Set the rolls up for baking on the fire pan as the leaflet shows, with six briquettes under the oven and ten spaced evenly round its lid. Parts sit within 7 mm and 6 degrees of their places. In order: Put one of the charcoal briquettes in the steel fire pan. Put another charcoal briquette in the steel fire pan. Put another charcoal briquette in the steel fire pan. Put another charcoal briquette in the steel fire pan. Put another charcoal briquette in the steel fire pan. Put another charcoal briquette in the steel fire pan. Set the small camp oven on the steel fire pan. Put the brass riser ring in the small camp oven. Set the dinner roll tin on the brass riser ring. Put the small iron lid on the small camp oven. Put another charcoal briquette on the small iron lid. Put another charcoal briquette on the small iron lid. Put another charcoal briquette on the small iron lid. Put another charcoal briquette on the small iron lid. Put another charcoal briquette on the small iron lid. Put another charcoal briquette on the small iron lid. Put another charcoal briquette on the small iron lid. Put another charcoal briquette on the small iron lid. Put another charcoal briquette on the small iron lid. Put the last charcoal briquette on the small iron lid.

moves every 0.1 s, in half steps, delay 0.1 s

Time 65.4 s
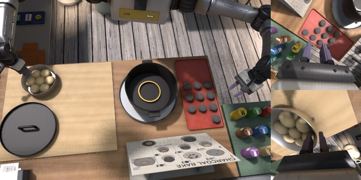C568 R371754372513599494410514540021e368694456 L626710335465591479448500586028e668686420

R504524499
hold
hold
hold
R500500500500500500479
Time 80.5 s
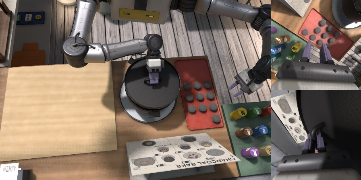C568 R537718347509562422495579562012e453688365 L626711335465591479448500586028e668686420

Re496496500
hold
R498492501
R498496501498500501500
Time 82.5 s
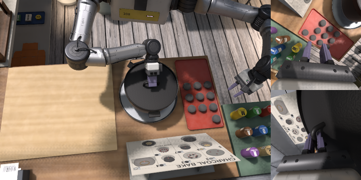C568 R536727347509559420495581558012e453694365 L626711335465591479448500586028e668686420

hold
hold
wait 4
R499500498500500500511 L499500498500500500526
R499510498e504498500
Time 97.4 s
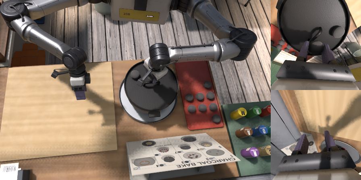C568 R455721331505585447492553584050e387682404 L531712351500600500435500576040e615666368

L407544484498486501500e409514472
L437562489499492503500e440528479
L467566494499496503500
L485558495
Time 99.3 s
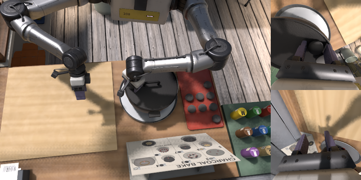C568 R455721331505585447492553584050e387682404 L513730348500600500428500570053e593673360

L529446503
L559436508500498500500
L592452515e587470529
L617478517502496499500
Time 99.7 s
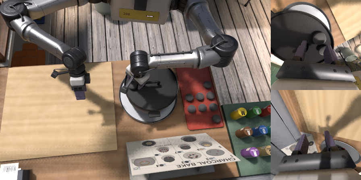C568 R455721331505585447492553584050e387682404 L519719349499600500428500569053e599668362

L627502522502494499500
L629518521499492498500
L629528521499490498500e617522561
L629530521502490499500e615526570
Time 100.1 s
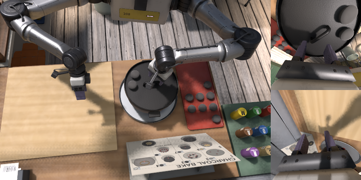C568 R455721331506585447492553584050e387682404 L544718353500600499425500566053e624669372

L629532521502490499500e607530578
L627534520502490499500
L627534520500490500500
L625534521500490500500
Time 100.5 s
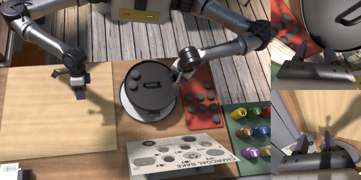C568 R455721331506585447492553584050e387682404 L571725358500600500420500560053e647675388

L625536521501490497500
L622540520501490497500
L620550519499490498500
L613558517500490500500
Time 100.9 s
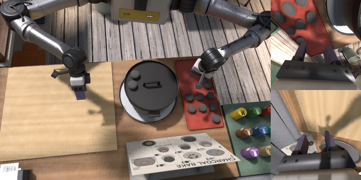C568 R455721331506585447492553584050e387682404 L597732362500600500416500555053e663685410

L595564516500492500500
L574566511499494498500
L548564507499496498500
L527556504
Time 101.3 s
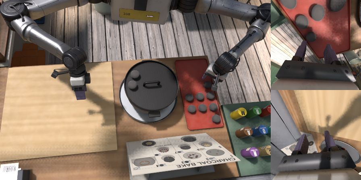C568 R455721331506585447492553584050e387682404 L618745366500600500413500549053e670692428

L512540502
L504524500
L500512500
L500504500
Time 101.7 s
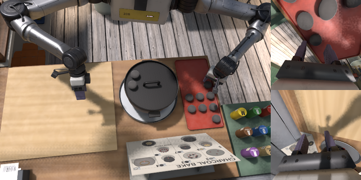C568 R455721331505585447492553584050e387682404 L621754366500600500413500549053e671694430

hold
hold
L500520500
L500540500
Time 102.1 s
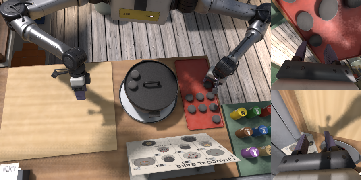C568 R455721331505585447492553584050e387682404 L621755366500600500413500549053e671694430

L500544500
L500534500500498500500
L500520500
hold
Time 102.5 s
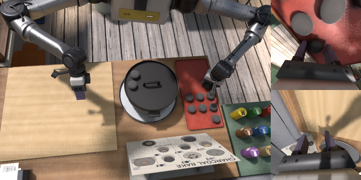C568 R455721331505585447492553584050e387682404 L621763366500600500412500548053e670695428

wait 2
L500500500500500500460
L500500500500500500460
L500500500500500500460
hold
L500500500500500500460
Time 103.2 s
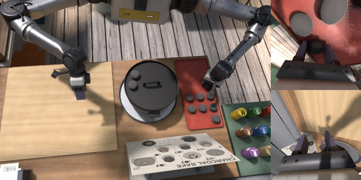C568 R455721331505585447492553584050e387682404 L621764366500600500412500548046e670695428

L500500500500500500460
L500500500500500500490
L500500500500500500490
L500490500500500500490
L500474500
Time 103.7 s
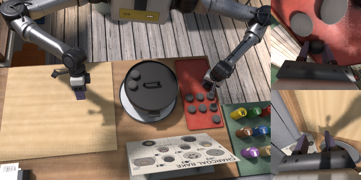C568 R455721331505585447492553584050e387682404 L621764366500600500412500548040e670695428

L490446496
Re502500499 L470416489e496478484
L443402482500498500500e487470458
L421402476500494500500e478462434
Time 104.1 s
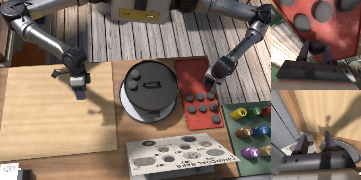C568 R455721331505585447492553584050e387682404 L617750365500600499412500548040e670693427

L403414472502492499500
L391424466500490500500
L384436465501488502500
L382444464501486502500
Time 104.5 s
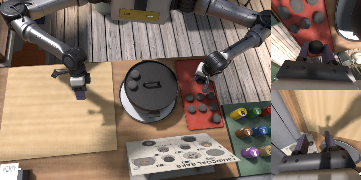C568 R455721331505585447492553584050e387682404 L596733358501600500409501542040e663684410

L380450464500486500500e420454398
L377454463500486500500e410450405
L375456462501486502500e402454412
L375460462501486502500e396462419
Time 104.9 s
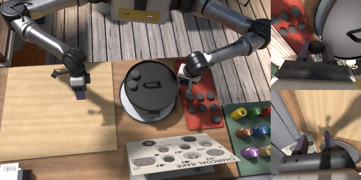C568 R455721331505585447492553584050e387682404 L571722350501600500405501532040e647675388

L373464463498486501500e391466428
L372472461498486501500e386470436
L372484461498488501500e380480443
L372496461498488501500e378490450
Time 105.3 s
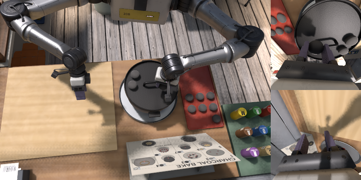C568 R455721331505585447492553584050e387682404 L544715342500600500402500522040e623667372

L385516467501490502500e388504459
L407538473501492502500
L438556480
L467560487
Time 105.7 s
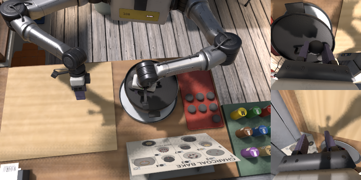C568 R455721331505585447492553584050e387682404 L521720336500600501401500515040e600667363

L487552494498500501500
L499536496
L501520497
hold
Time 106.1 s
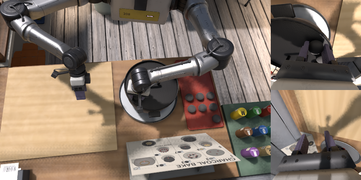C568 R455721331505585447492553584050e387682404 L518729334500600500401500515040e595673360

L500502500
hold
hold
L501502502500500500513
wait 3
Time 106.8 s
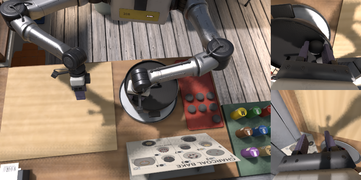C568 R455721331505585447492553584050e387682404 L518730334500600500401500515041e595674360

hold
hold
L499490498
L500474500
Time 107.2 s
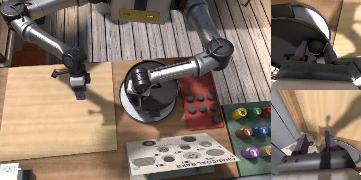C568 R455721331505585447492553584050e387682404 L519730335500600500401500515053e595674360

L513448501
L538424504500502500500e538456519
L573422509500508500500e568454529
L606446516500514500500
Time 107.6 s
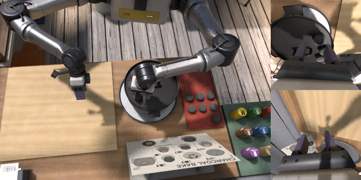C568 R455721331505585447492553584050e387682404 L524717335500600500401500517053e599669362

L627478520500520500500
L636502521502524499500
L636516521502528499500e618522556
L633528520500528500500e612528563
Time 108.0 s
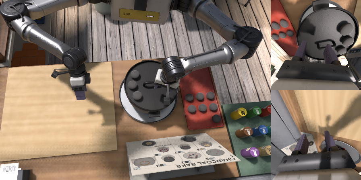C568 R455721331506585447492553584050e387682404 L550713339500600500405500531053e622667371

L631542520499528498500e605536568
L625556521501530497500e598546571
L613572517502530499500e581548567
L598590514502528499500
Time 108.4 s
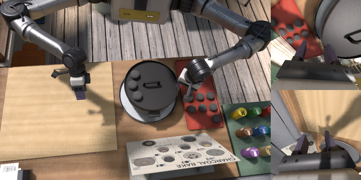C568 R455721331506585447492553584050e387682404 L577723344500600500414500551053e644674385

L576598512500526500500
L551602510500524500500
L532592504499520498500
L516578502499514498500
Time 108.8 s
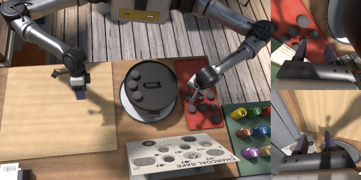C568 R455721331506585447492553584050e387682404 L591744346500600500425499566053e655685396

L507556501
L503536501
L502520499
hold
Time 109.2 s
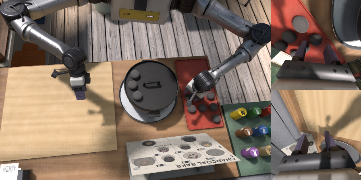C568 R455721331505585447492553584050e387682404 L593754346500600500428500569053e655691396

hold
hold
L498520501e496500495
L497538499
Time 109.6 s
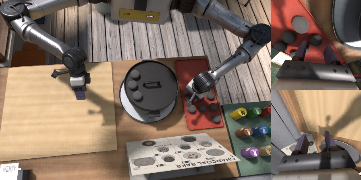C568 R455721331505585447492553584050e387682404 L593755346500600500428500569053e655691396

L499544498
L500536500
L501522502
hold
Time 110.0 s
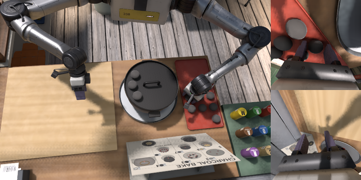C568 R455721331505585447492553584050e387682404 L593764346500600500428500569053e654693394

hold
hold
L500500500500502500460
L500500500500502500460
L500500500500500500460
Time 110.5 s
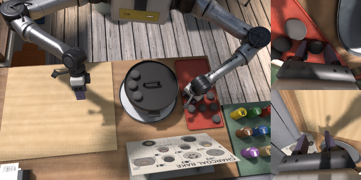C568 R455721331505585447492553584050e387682404 L593764346500600500428500570053e654694394

hold
L500500500501500502460
L500500500501500502490
L500500500500500500490
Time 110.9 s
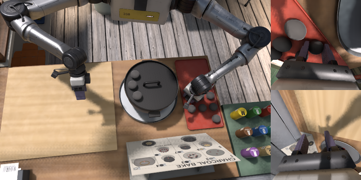C568 R455721331505585447492553584050e387682404 L593764346500600500428500570040e654694394

L500500500499500498490
L500490500
L500472500
L497442497
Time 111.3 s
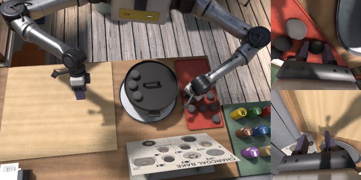C568 R455721331505585447492553584050e387682404 L593762346500600500428500569040e654693394

L490408496500504500500
L475384493500510500500e493452494
L460374486500518500500e478444479
L441378481500526500500e461442462
